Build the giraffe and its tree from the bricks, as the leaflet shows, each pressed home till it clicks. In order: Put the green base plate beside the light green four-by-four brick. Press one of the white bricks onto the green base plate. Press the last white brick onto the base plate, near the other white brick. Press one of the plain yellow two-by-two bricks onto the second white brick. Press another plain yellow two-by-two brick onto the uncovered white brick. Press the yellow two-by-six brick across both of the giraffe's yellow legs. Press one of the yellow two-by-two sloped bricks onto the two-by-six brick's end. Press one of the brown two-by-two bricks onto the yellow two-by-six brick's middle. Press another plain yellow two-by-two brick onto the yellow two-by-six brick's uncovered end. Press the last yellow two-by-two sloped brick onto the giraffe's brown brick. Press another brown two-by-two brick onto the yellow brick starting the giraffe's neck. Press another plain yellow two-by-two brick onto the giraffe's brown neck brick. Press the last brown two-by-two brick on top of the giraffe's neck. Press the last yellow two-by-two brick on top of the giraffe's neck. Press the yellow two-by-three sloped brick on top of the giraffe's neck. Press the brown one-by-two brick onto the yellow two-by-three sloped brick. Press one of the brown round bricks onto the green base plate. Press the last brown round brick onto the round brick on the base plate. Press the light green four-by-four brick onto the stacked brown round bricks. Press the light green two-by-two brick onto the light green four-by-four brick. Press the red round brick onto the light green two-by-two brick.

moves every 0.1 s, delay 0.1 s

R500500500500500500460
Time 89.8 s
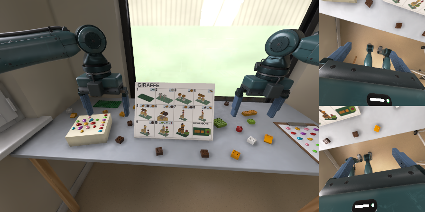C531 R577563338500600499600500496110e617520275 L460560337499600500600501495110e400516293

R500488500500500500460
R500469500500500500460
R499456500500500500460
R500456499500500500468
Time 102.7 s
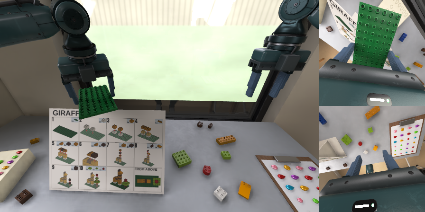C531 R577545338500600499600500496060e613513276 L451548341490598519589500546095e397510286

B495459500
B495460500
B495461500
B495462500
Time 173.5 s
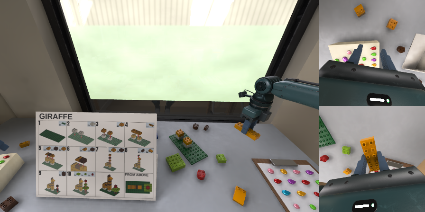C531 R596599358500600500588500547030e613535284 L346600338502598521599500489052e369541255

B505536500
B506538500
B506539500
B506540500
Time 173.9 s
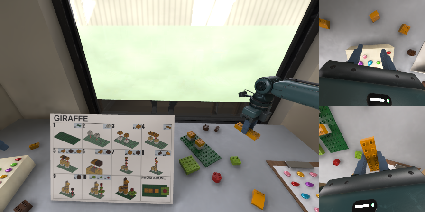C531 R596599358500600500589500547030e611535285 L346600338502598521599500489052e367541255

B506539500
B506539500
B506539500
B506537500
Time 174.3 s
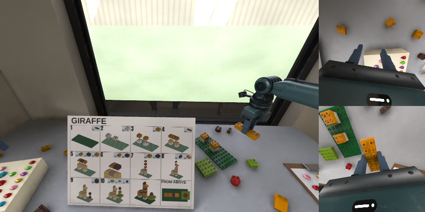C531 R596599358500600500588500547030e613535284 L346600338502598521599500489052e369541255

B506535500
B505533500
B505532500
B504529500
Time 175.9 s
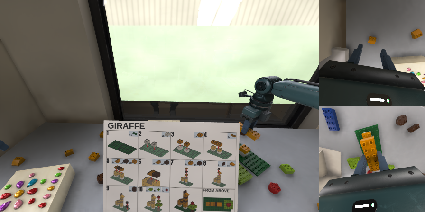C531 R597599358500600500588500547030e613535284 L346600338502598521599500489052e369541255

R499521500
hold
hold
hold
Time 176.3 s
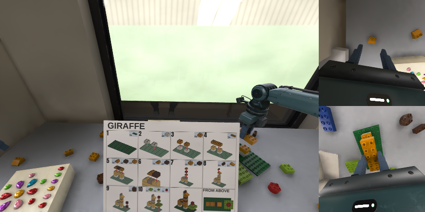C531 R596606358500600500589500547030e613538285 L346600338502598521599500489052e369541255

R496507500
R493514500
R494517500500499500500
R498515500
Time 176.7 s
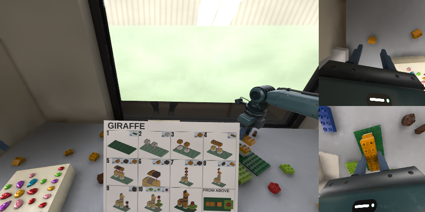C531 R595608358500600500589500546030e613539285 L346600338502598521599500489052e369541255

R500512500
R500509500
R500507500
R500506500
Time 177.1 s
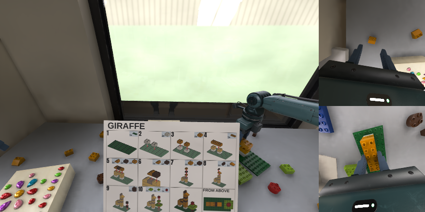C531 R594614358500600500588500547030e612542286 L346600338502598521599500489052e369541255

R500509500
R500513500
R500517500
R500520500
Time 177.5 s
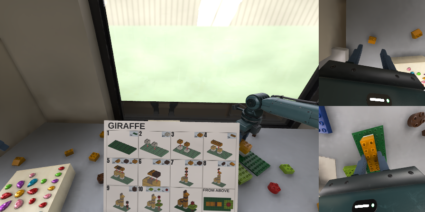C531 R594615358500600501588500547030e612543287 L346600338502598521599500489052e369541255

R500519500e498504502
R500518500
R500510500
R500503499
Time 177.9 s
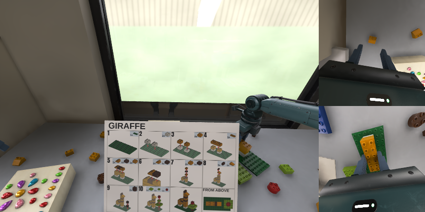C531 R594616359500600501588500547030e612543288 L346600338502598521599500489052e369542256

R500501500
hold
hold
hold
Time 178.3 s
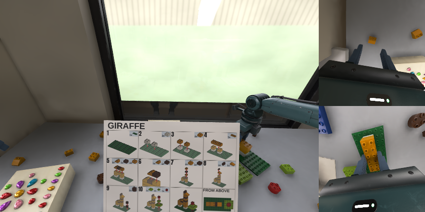C531 R594616358500600501588500547030e612542286 L346600338502598521599500489052e369541255

R500501499499500500521
hold
hold
hold
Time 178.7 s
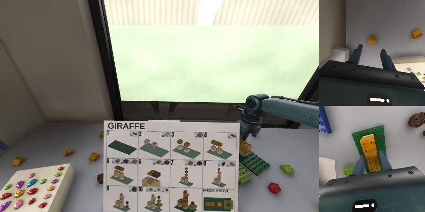C531 R594616358500600500588500547044e612542286 L346600338502598521599500489052e369541255

hold
hold
R500497500 L503500497
R500485500 L515498484499500500500
R497471501 L529496469498499500500
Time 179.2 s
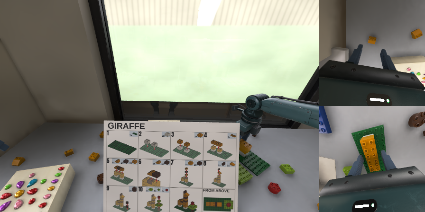C531 R594616357500600500588500547051e612542286 L346600337502598521599500489052e369541254

R483462505501500500500 L542495460498499500500
R466461509502499501500e489481508 L552495459497499500500
R450467514503498501500e480483516 L560494464497499500500
R442475516503498501500e473488521 L563493471497499500500
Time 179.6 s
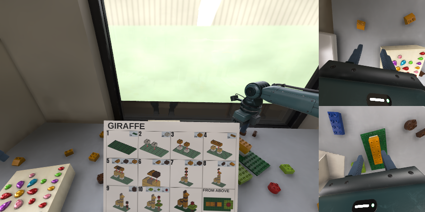C531 R587602360499600502588500548051e610536287 L362598322501598518600501491052e366545237

R437481518503499502500e468493523 L566493480496499499500
R436482518503499502500e464492522 L569493486496499499500
R435482516503498502500e461491521 L571492489496500499500
R437482514503498502500 L569492490496500499500
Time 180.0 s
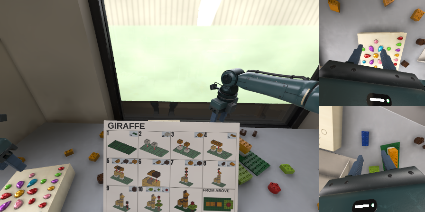C531 R565593366497600505587500549051e597532296 L385596313500599514600501492052e366546233

R436482509503498502500 L570493490496499499500
R435483503503498502500 L571493490497499499500
R437482495503498502500e468489507 L569493489497499499500
R435481490503498503500e468487505 L571492489496500499500e515481557
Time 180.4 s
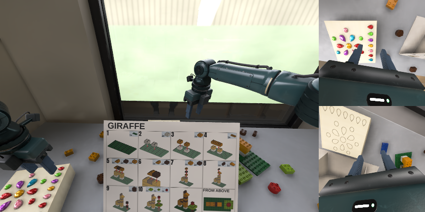C531 R535585370495599509585500552051e581529303 L418592308500600509600501493052e367542247

R437482486503499502500e469488503 L569492490496500499500e523478562
R436482484503499502500e467490503 L570492490497499499500e533477564
R437482484503498502500e464490501 L570493489497499499500e541478564
R439483484503498502500e462491499 L568493489497499499500
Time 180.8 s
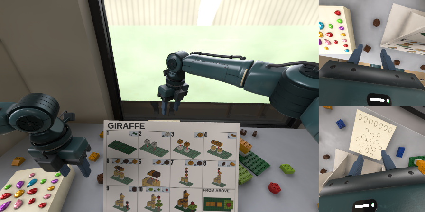C531 R511578365492599513585500553051e567524305 L443589304500600505600501494052e377534272

R446484486503498502500e464492498 L561493491497499499500
R455487488502499502500e468494497 L552494492497500499500
R474493493 L531496496498500499500
hold
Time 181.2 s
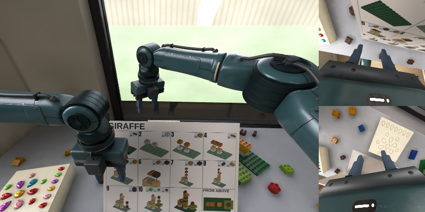C531 R485571358489598517583500556051e552521304 L471586299499600501600501495052e396526294

hold
R500500500
hold
B500502500
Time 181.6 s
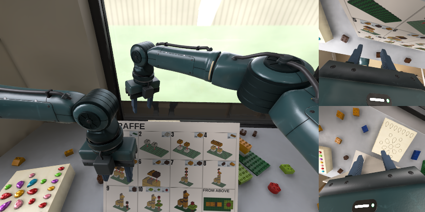C531 R483570358489598517583500556051e550521304 L474586298500600500600500496052e399526295

B499505500
L500500500 B499509500
B498513500
B498517500
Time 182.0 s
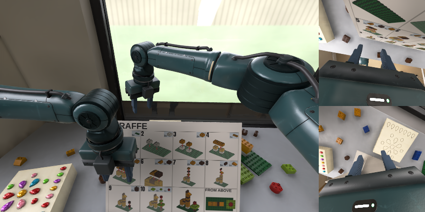C531 R483570358489598517583500556051e550521304 L474586299500600500600500496052e398526295

B497520500
B497523500
B497526500
B497528500
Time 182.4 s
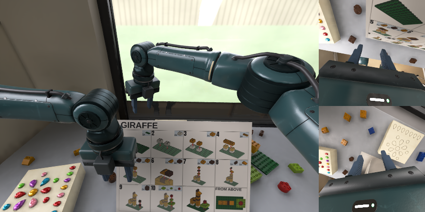C531 R483570358489598517583500556051e551521304 L474586299500600500600500496052e400526295

B496531500
B496534500
B495536500
B495537500
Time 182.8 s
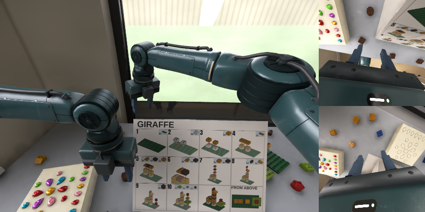C531 R483570358489598517583500556051e552521304 L474586299500600500600500496052e400526295

B495538500
B495540500
B495540500
B495540500
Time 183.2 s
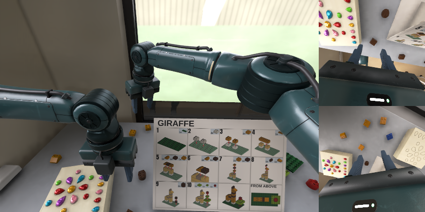C531 R483570358489598517583500556051e552521304 L474586298500600500600500496052e401526295

B495539501
B495540501
B495539500
B495537500
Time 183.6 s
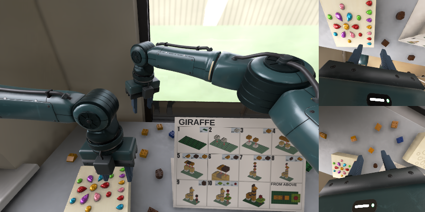C531 R483570358489598517583500556051e550521304 L474586299500600500600500496052e398526295

B496536500
B496534500
B496532500
B496529500
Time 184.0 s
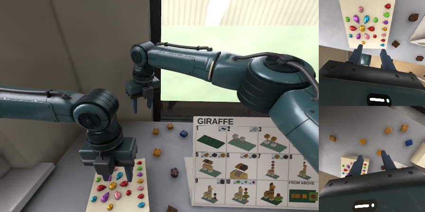C531 R483570358489598517583500556051e552521304 L474586298500600500600500496052e400526295

R501499500 L501500500 B497526500
B497523500
B497520500
B498517500
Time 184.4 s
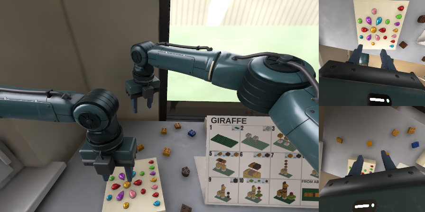C531 R483570358489598517583500556051e551521304 L474586299500600500600500496052e400526295

B499513500
B499509500
B499505500
hold
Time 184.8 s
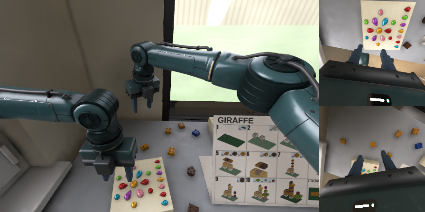C531 R483570358489598517583500556051e550521304 L474586299500600500600500496052e399526295

hold
R501518500
R500537500
R500552501
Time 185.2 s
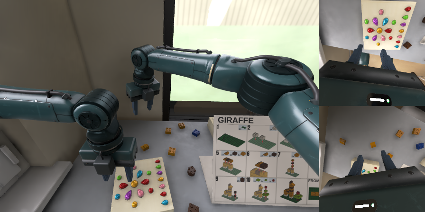C531 R483575358489598517583500556051e550522304 L474586299500600500600500496052e399526295

R501557501e503525506
R501561501e502527504
R501558501e500528503
R501551500e499526502
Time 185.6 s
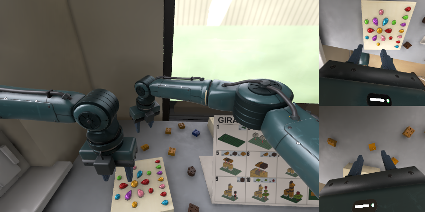C531 R483599358489598517583500556051e552532306 L474586299500600500600500496052e399525295

R501541500
R500523500
hold
hold
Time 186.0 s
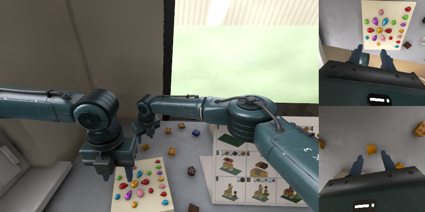C531 R483613358488598517583500555051e551542307 L474586299500600500600500496052e399526295

hold
hold
R499516501501498500500
R498532502501496500500
R497537503
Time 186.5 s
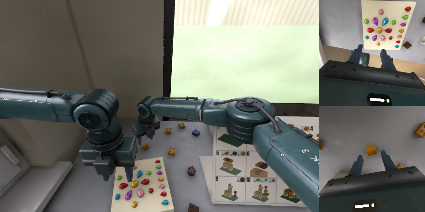C531 R483617358488598517582500557051e550543307 L474586299500600500600500496052e399526295

R497529504
R498516502
hold
R500500500
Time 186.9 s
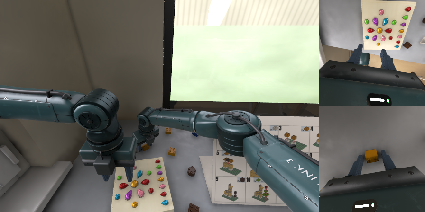C531 R482627359488598517581500558051e547551306 L474586299500600500600500496052e399526295

hold
R500500500500500500460
R500500500500500500460
R500500500500500500460
R500500500500500500460
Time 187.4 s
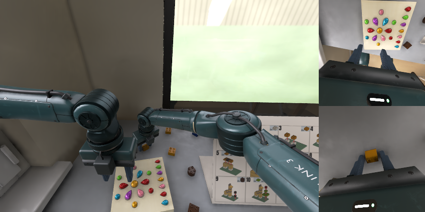C531 R482627359488598517581500558041e547551306 L474586299500600500600500496052e399526295

hold
hold
R500498500 L500501503
R502485498e506488502 L500506520503498500500
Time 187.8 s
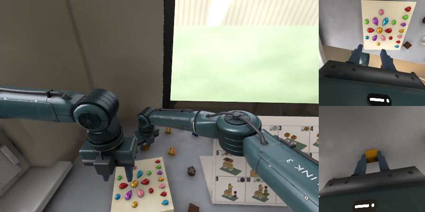C531 R482627359488598517581500558031e547551306 L474586299500600500600500496052e399526295

R504469496e511478504 L500512539505496500500
R508455501e513470503 L499517554507494500500
R512449508 L499519562509494500500
R524456521499501500500 L499519565510494501500
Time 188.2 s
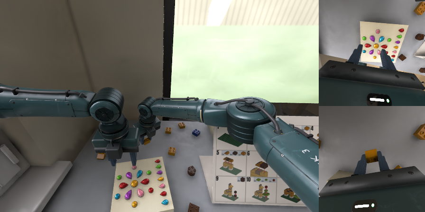C531 R484613359488598518581500558031e551543307 L474591316500600507600500502052e400528297

R537468531 L499519566510493501500e516509512
R549480534499502500500 L498520566510493501500e517508512
R555485531500502500500 L498519566510494501500e520510513
R559487523501502500500 L498519566510494501500e524511514
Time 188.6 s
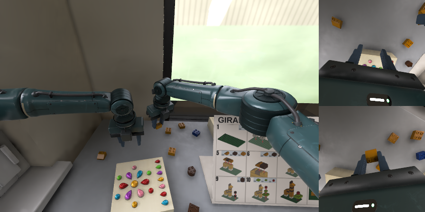C531 R501600371488598517582501557031e557538307 L474600343497598520599500511052e406533301

R562487516500502499500 L499519567510493501500
R563486509500502499500 L499519566510493502500
R564486505500502500500e543491491 L498519564509494502500
R563487503e541492489 L498516556508495502500
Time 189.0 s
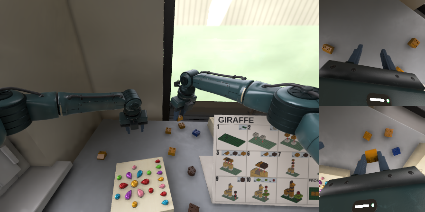C531 R526594377489598518584500555031e572536306 L474607370493594532598501521052e417538307

R564486502500502500500e537492488 L499512545507495501500
R563487502 L500507526505497501500
R564486502500502499500
R563486502499502500500
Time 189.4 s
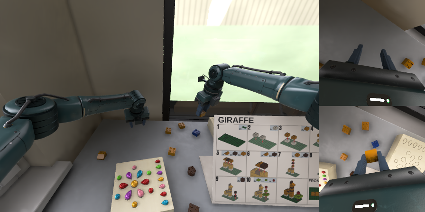C531 R553589379489598518585500553031e589533300 L473612386489592539597501526052e428544311

R563486502
R563487502500502500500e516496491
R563487500500502499500e513495491
R562486494500502499500e515496491
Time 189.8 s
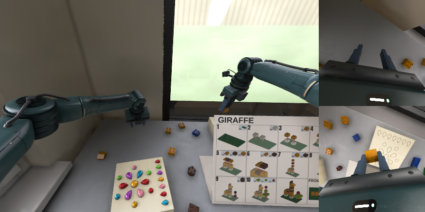C531 R580583380489598518586500550031e598532296 L473612386489591539597500526052e428544311

R562487487e520497486
R559487479500502500500e527495479
R554488472500502500500
R545489469500502500500
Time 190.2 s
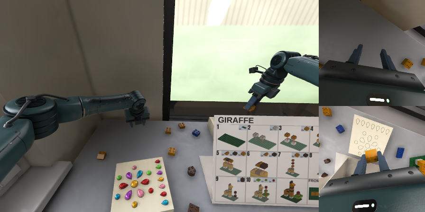C531 R605577374490598518588500548031e606531290 L473612386489591539597500526052e428544311

R535492472
R519496484
R507499494
R500500500
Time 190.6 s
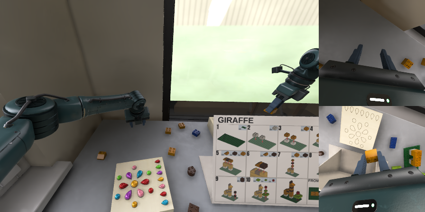C531 R617575364490598519588500547031e616530280 L473612386489591539597500526052e428544311

hold
hold
B500498500
B501494500
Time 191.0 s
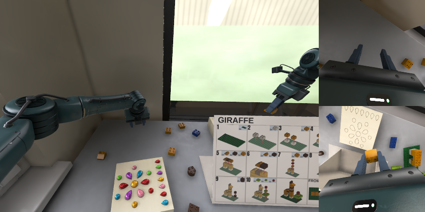C531 R617575364490598518588500547031e616530280 L473612386489591539597500526052e428544311

B502488500
B503483500
B504479500
B504475500
